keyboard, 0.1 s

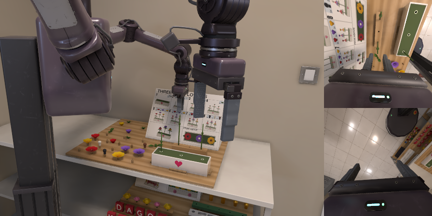R 97 164 461, 0 100 0, -26 0 96, 110. L 103 381 1252, 0 100 0, -35 0 -94, 28. Base. Camera 622, 1 29 96, 100 -3 0

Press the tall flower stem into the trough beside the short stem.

L> r1
